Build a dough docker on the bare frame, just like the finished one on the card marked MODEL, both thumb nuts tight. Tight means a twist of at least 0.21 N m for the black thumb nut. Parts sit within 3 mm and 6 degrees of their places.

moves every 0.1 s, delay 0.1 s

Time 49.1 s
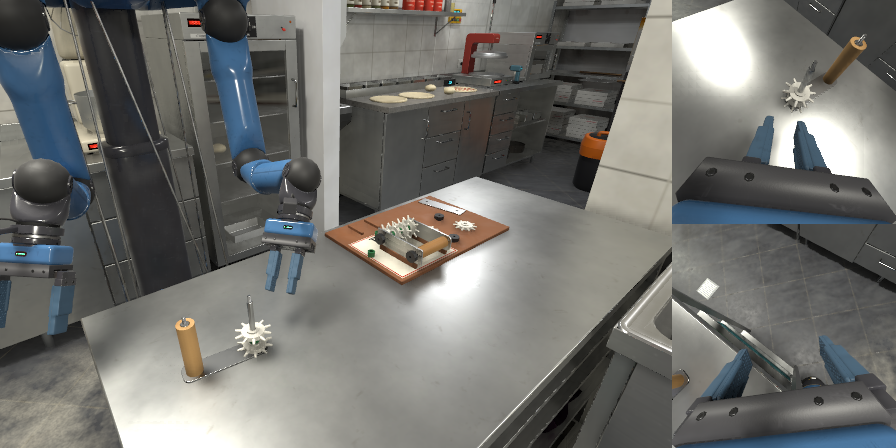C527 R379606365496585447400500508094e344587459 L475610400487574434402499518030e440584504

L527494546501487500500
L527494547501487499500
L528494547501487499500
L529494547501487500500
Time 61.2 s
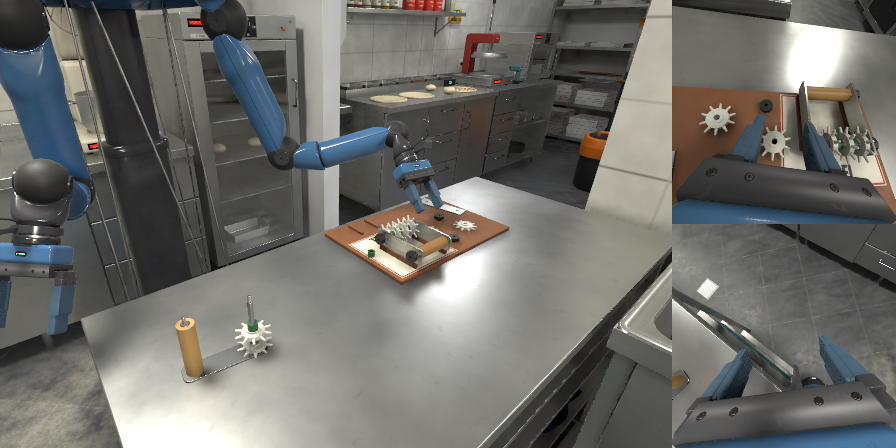C527 R379606365496585447400500508094e344587459 L561608483537568436414500450052e461581523

L499510500500499500500
hold
hold
L500500500
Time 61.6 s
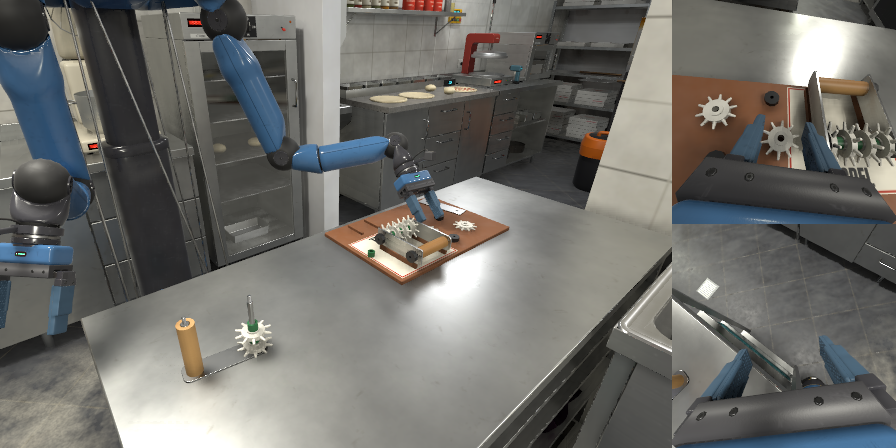C527 R379606365496585447400500508094e344587459 L562614484538567437415500448052e460581523

L500501500
L500507500500499500500
L500513499500498500500
L500515499
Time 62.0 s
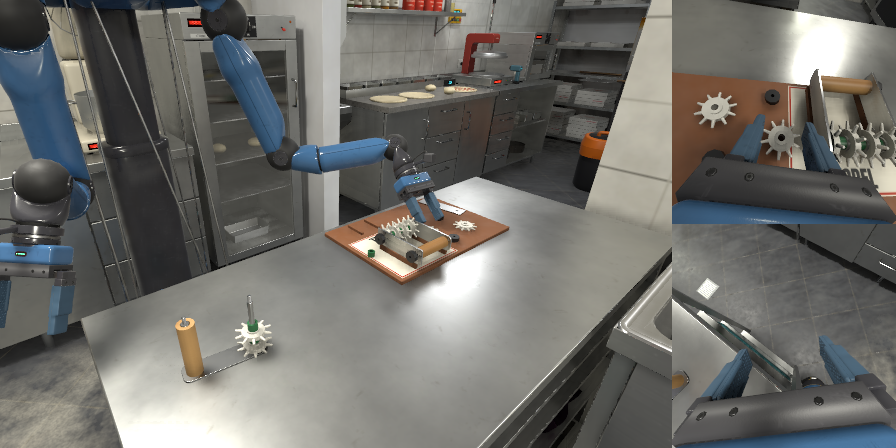C527 R379606365496585447400500508094e344587459 L562616484539567437415500447052e460581523

L500514500
L500508501
hold
L499500500
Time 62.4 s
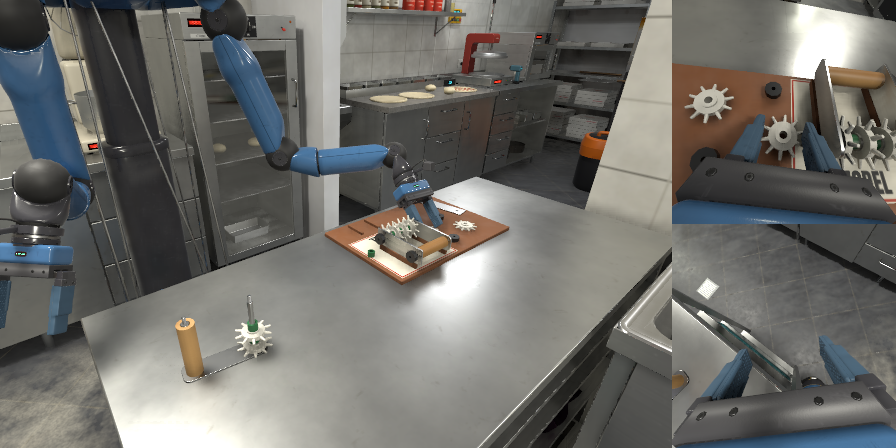C527 R379606365496585447400500508094e344587459 L562621484540567438416500446052e459582523

hold
hold
hold
L500500500500500500480
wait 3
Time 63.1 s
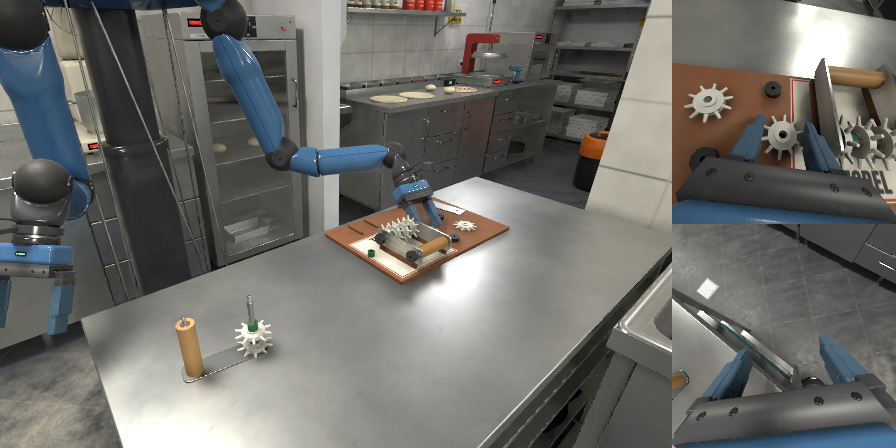C527 R379606365496585447400500508094e344587459 L562621484540567438416500446052e459582523

hold
hold
hold
hold
L500495500500500500493
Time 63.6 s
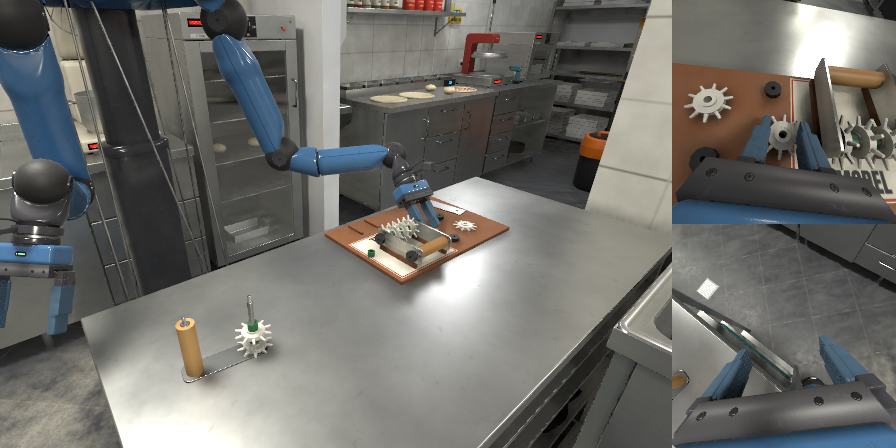C527 R379606365496585447400500508094e344587459 L562621484540567438416500446037e459582523

L500487500500500500504
L499474499
L497460497
L492453492501502500500
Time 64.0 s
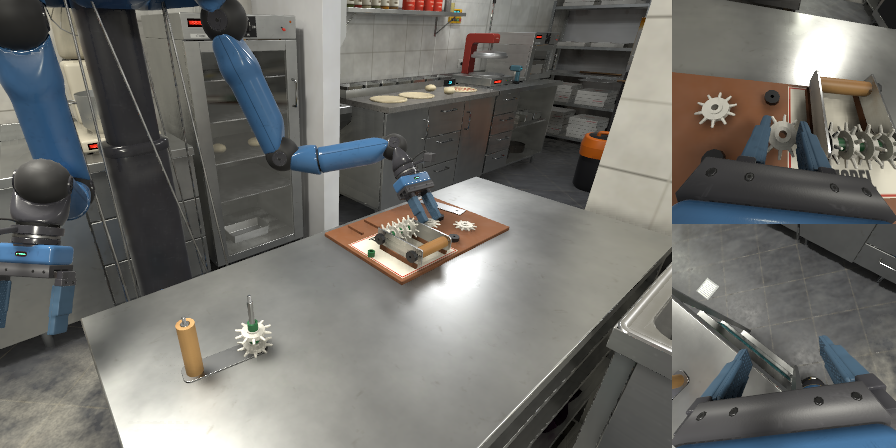C527 R379606365496585447400500508094e344587459 L562613483540567438416500446037e459582523

L485453485501506500500
L478458477501509501500
L471466469502510501500
L467475464502511501500
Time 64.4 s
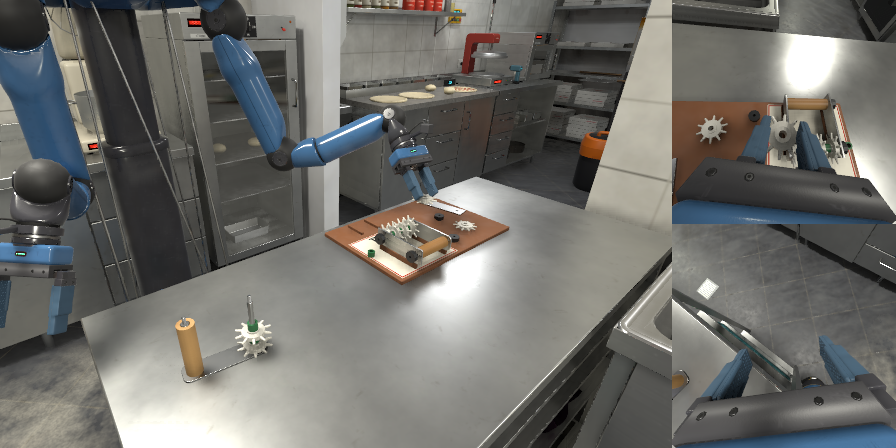C527 R379606365496585447400500508094e344587459 L554593475534569436411501454037e460581521

L464482462501511501500
L462488461501511501500
L461492461501510501500
L461495460500510501500
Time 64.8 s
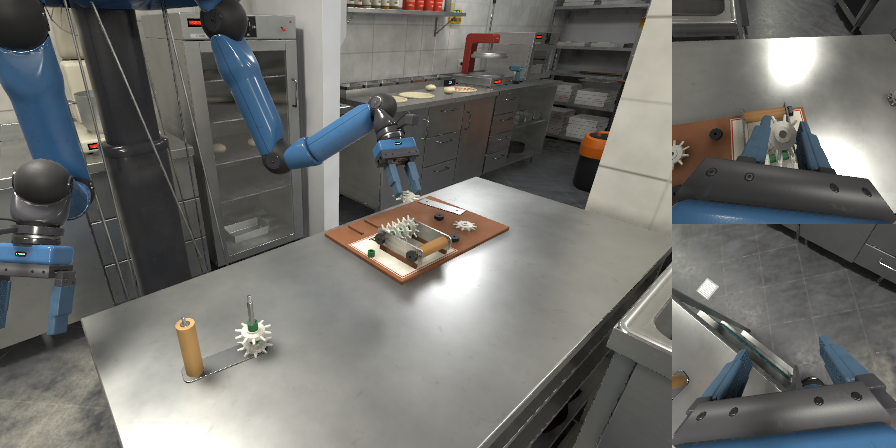C527 R379606365496585447400500508094e344587459 L539586458523571433405501469037e458582516

L462497460500511501500
L462498460500511500500
L461500460500510500500
L461501461500510501500
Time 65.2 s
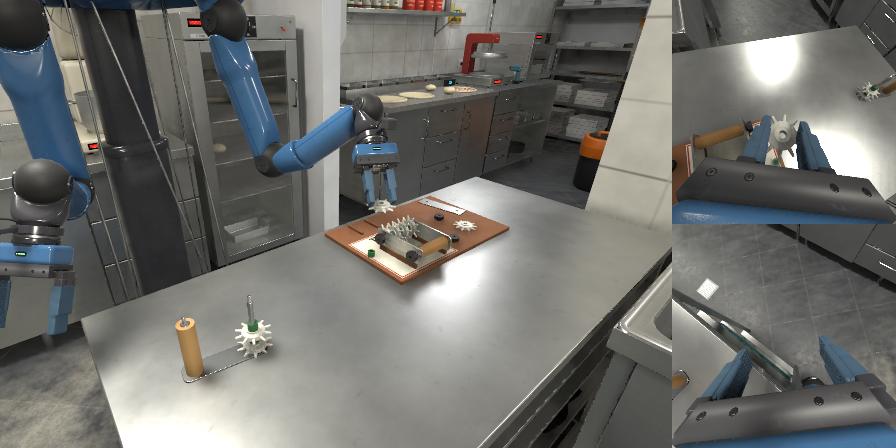C527 R379606365496585447400500508094e344587459 L522585440512572431401501484037e454583512

L461501461500511501500
L461502461499511500500
L462503461499510500500
L462504461499510501500
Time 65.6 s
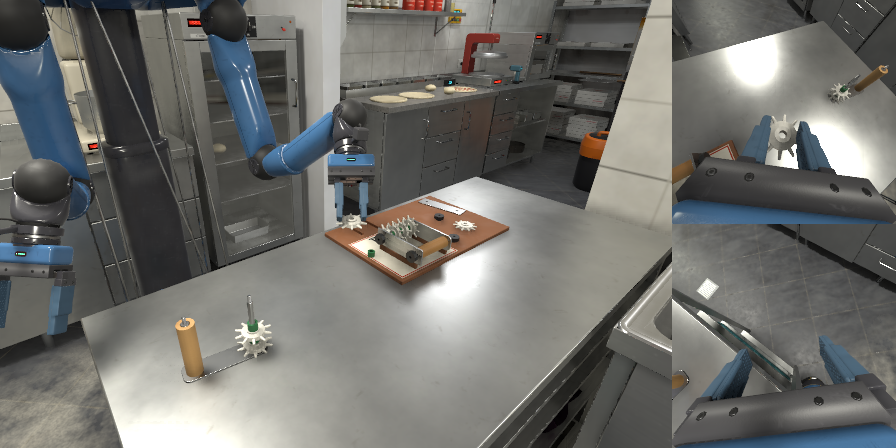C527 R379606365496585447400500508094e344587459 L505586422500572430400500500037e450583507

L462505461499510501500
L461506461499510501500
L462505461498510500500
L462506461498511500500
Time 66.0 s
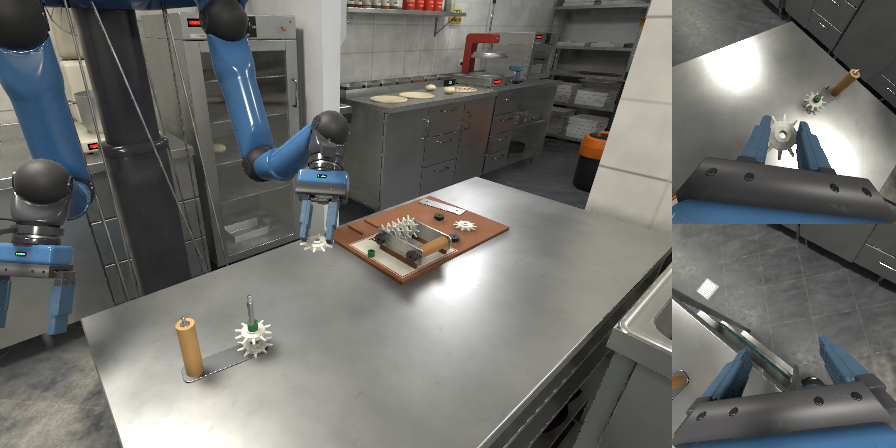C527 R379606365496585447400500508094e344587459 L488588404489571430401499515037e448582500

L462507461498511501500
L463506462498510501500
L464507463498509500500
L469506469498508500500
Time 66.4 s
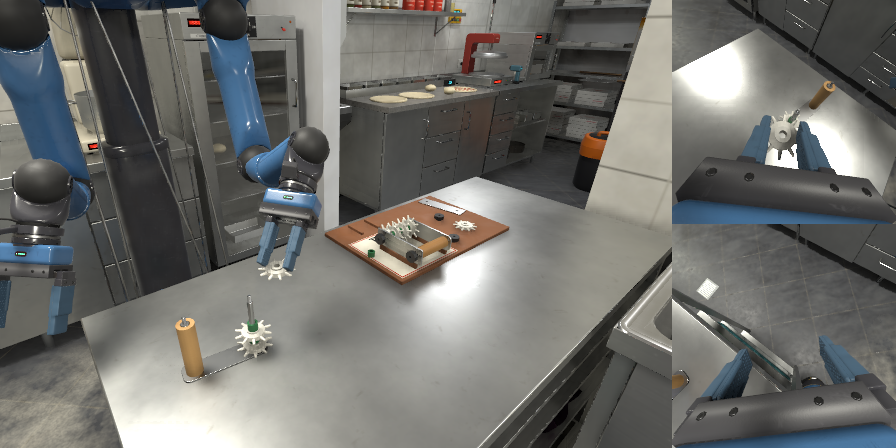C527 R379606365496585447400500508094e344587459 L471592386477569431405499531037e447579492

L479504478498506500500
L489502488
L496500496499501500500
hold
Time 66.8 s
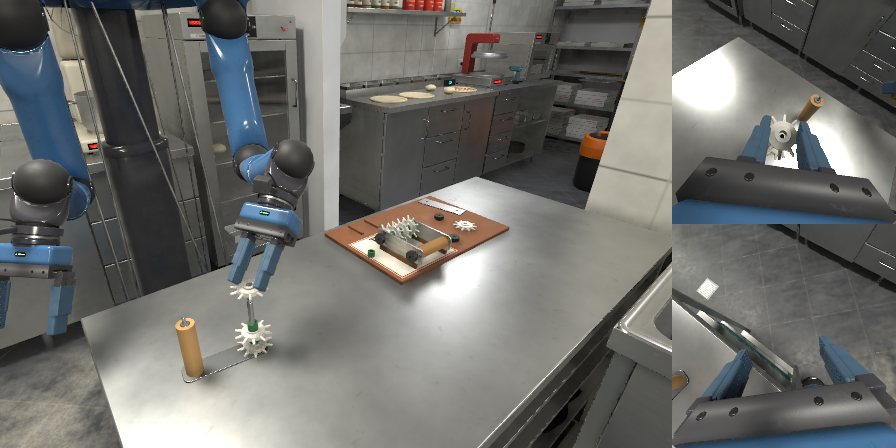C527 R379606365496585447400500508094e344587459 L463593378473568432407500537037e446577486

L501500501
hold
hold
L499501499
L499503499
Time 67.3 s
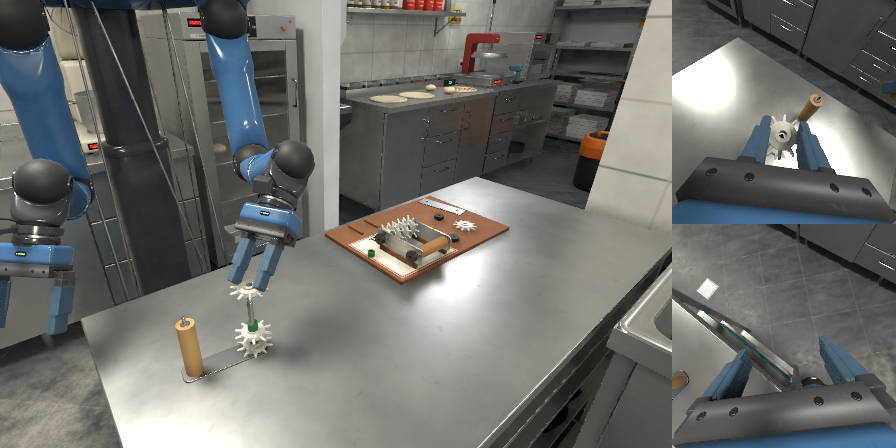C527 R379606365496585447400500508094e344587459 L463593378472568432407500538037e446577486

L499507499
L500510500
L500512500
L500513500
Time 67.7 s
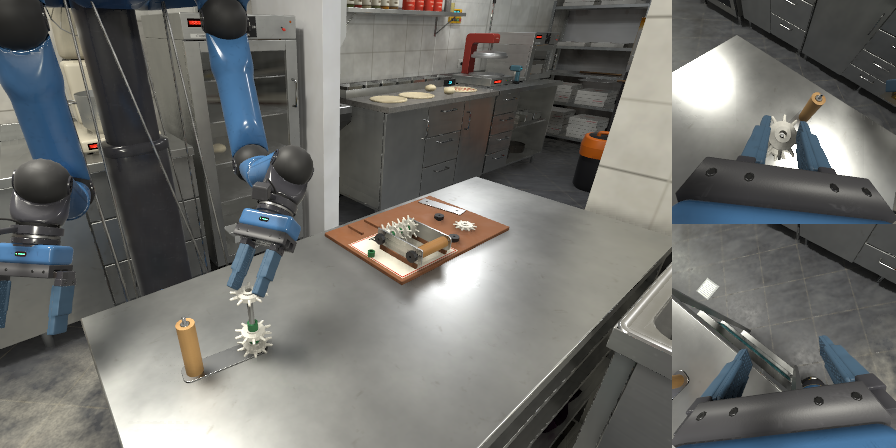C527 R379606365496585447400500508094e344587459 L463596377472568432408500538037e445578487

L500522500
L500530501
L500523501
L500511500
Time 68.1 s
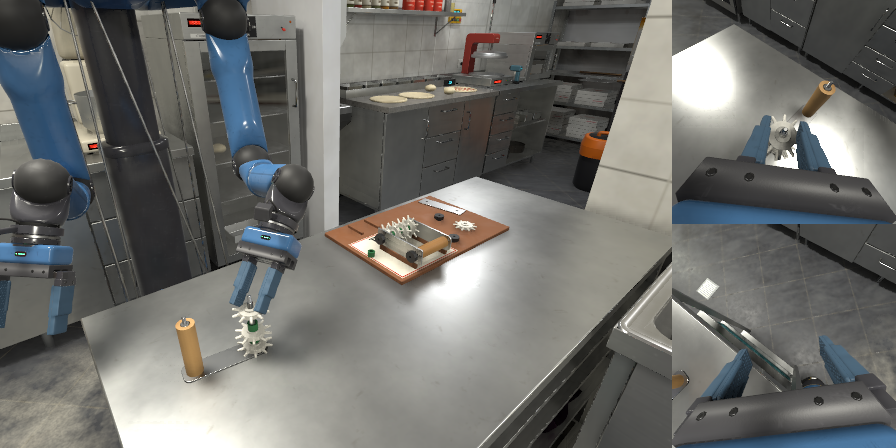C527 R379606365496585447400500508094e344587459 L463606377472568432408500538037e445578488

L500503500
hold
hold
hold
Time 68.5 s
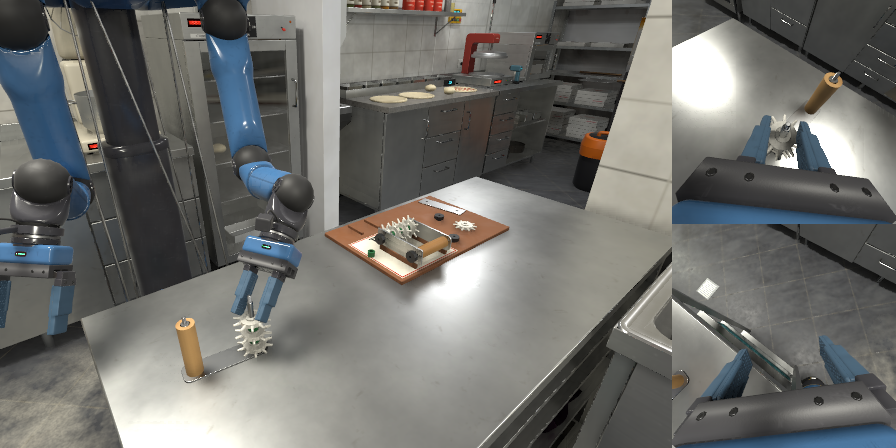C527 R379606365496585447400500508094e344587459 L463609377472568432407500538037e444579489

L500500500500500500514
L500500500500500500511
hold
hold
hold
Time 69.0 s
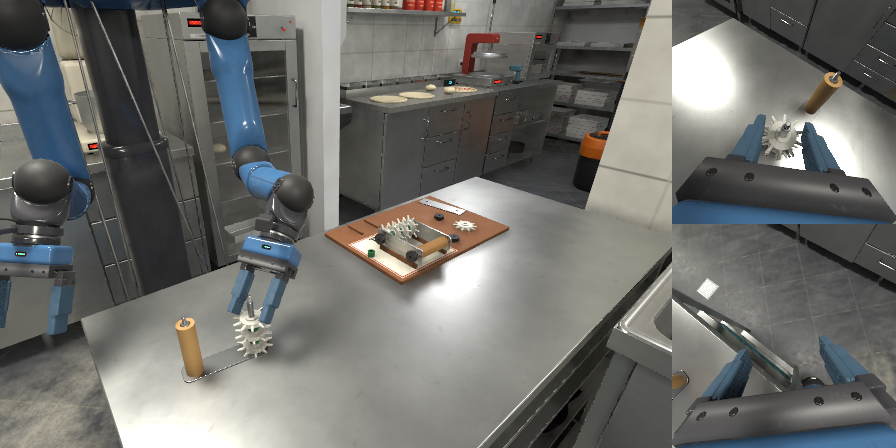C527 R379606365496585447400500508094e344587459 L463609377472568432407500538051e444579489

hold
hold
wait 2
L502493503500501499500
L505488506500504495500
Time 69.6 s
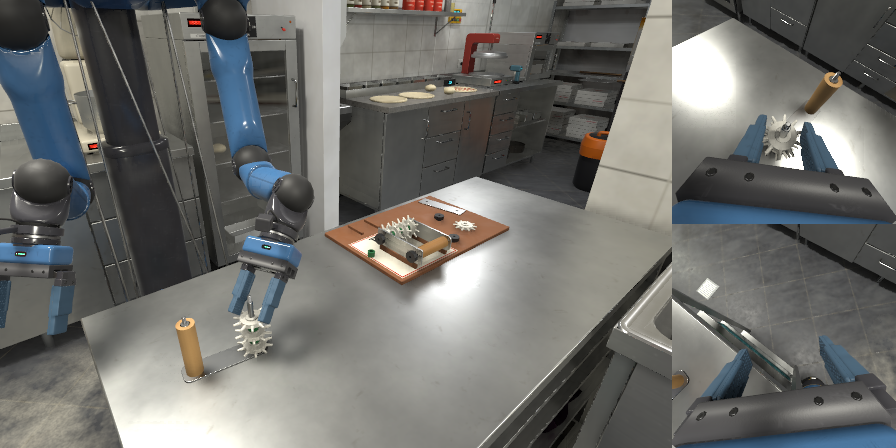C527 R379606365496585447400500508094e344587459 L463609377472568432408501538048e444579489

L512490515501512482500
L519494524502522470500
L523498529504528465500
L525500530506530465500
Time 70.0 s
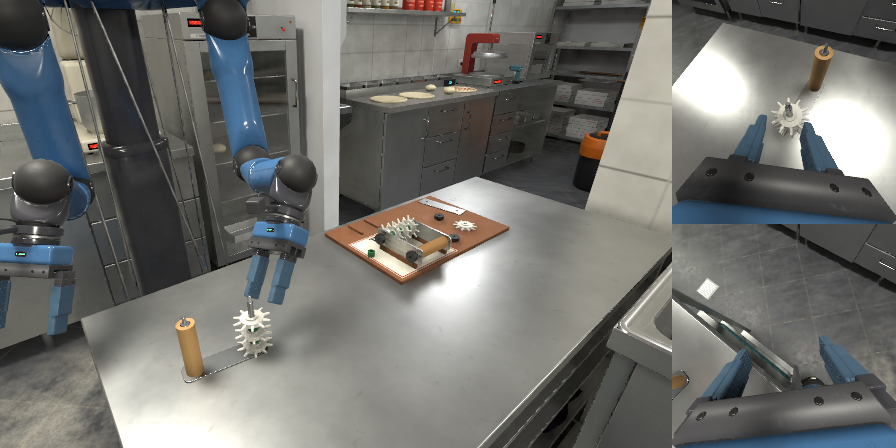C527 R379606365496585447400500508094e344587459 L469605385481577439424527559048e445579490

L525502530508532466500
L525503530510534468500
L525504531512535470500
L525504531514536472500
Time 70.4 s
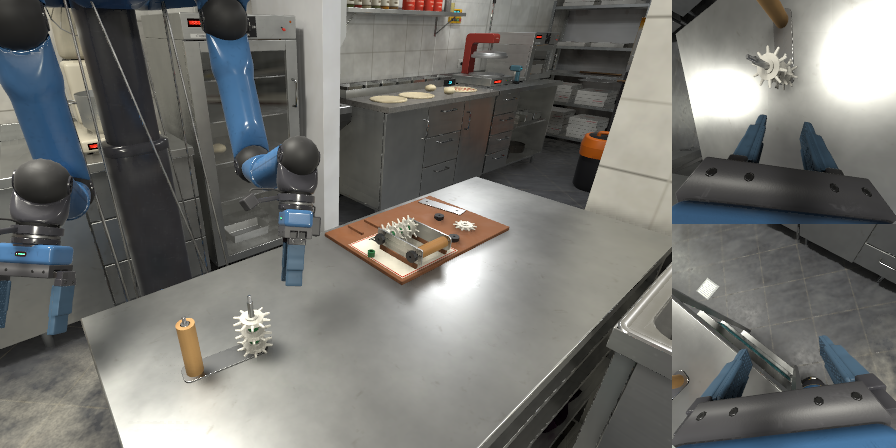C527 R379606365496585447400500508094e344587459 L480606399497590457481542589048e445579491

L525504532516537474500
L525504532518538476500
L525504531520538479500
L525504531521538481500
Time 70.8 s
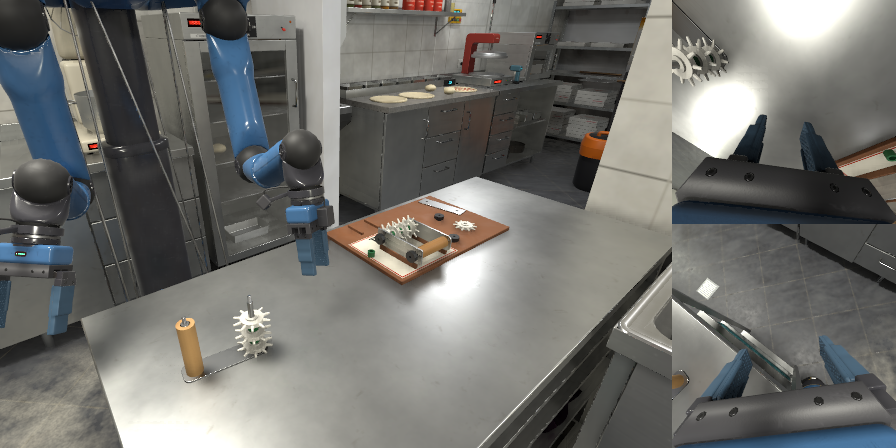C527 R379606365496585447400500508094e344587459 L491608413514596478545514588048e446579491

L525504532523538483500
L524504532525538486500
L524504532527538488500
L524504531529538490500
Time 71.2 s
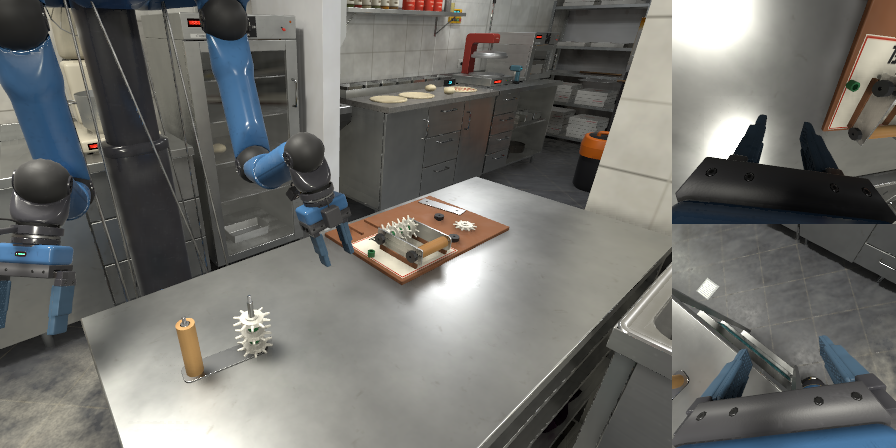C527 R379606365496585447400500508094e344587459 L501609427530595500585474546048e446580492

L524504531530537493500
L525503531531535496500
L524504532533534498500
L523504531534533500500
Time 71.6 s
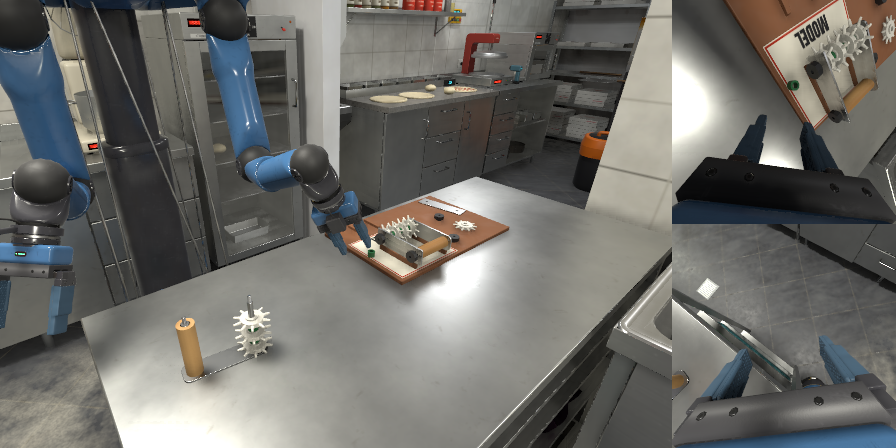C527 R379606365496585447400500508094e344587459 L512611441543588522590461479048e446580494

L523505530535531502500
L521506528534528504500
L514507520527521504500
L508507511517513503500
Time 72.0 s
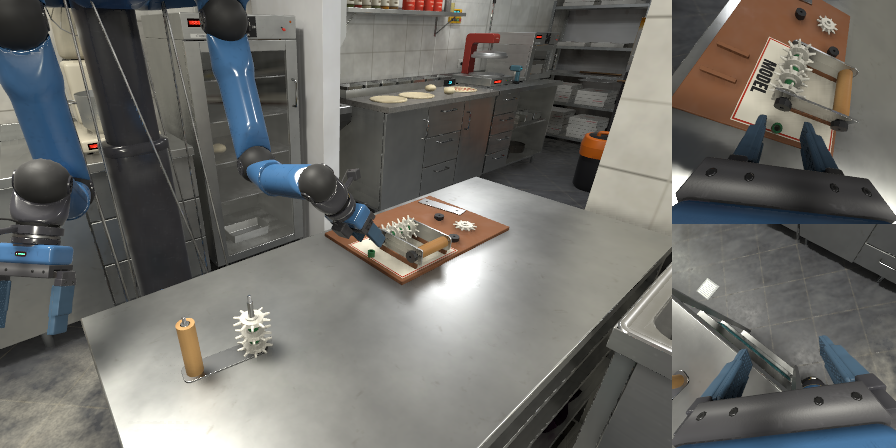C527 R379606365496585447400500508094e344587459 L521613454553574542570490429048e446581495

L503504504508506501500
L501501501503502500500
hold
hold
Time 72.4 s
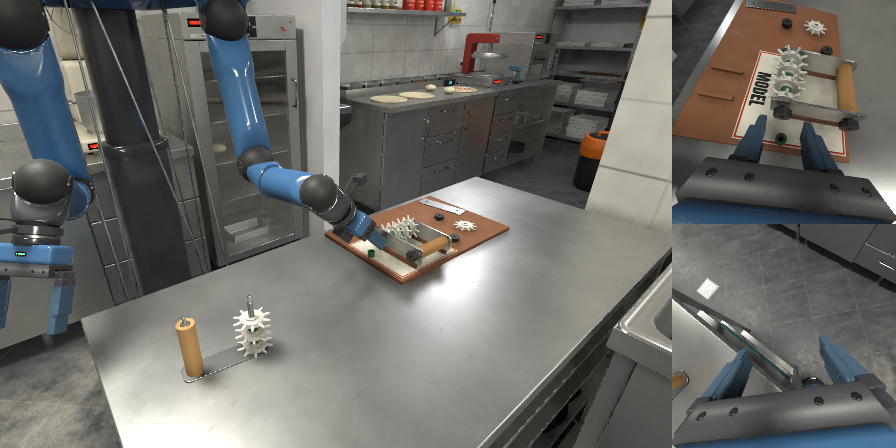C527 R379606365496585447400500508094e344587459 L522615456555570546563500423048e446581496

L499507500499500500482
L499514500
L500516500
L500514500
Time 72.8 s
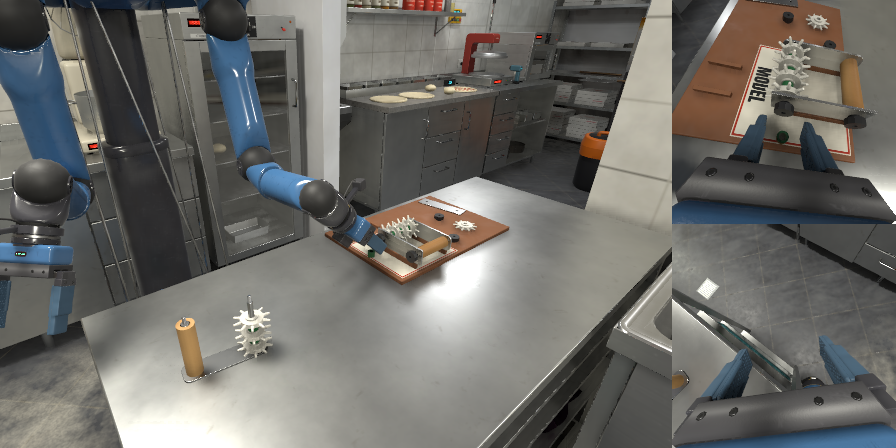C527 R379606365496585447400500508094e344587459 L522619456555570545563500423048e446581496

L500508500
hold
hold
hold
L500500500
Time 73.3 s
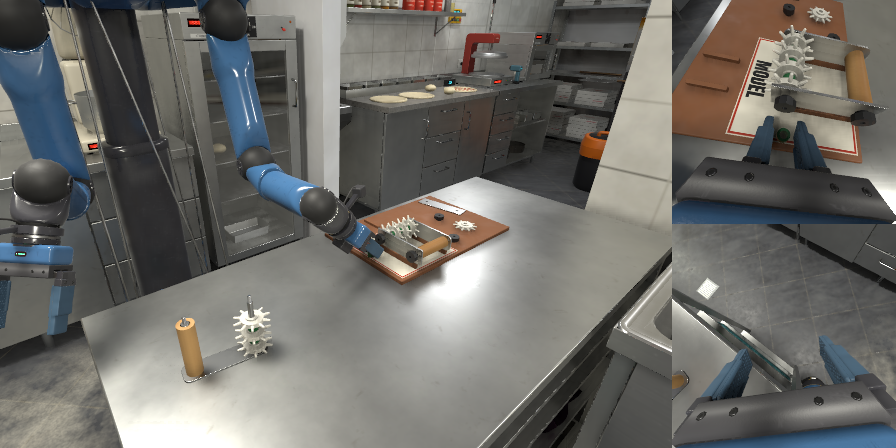C527 R379606365496585447400500508094e344587459 L522622456555570545563500423030e446581496

hold
hold
hold
L500499500500500500482
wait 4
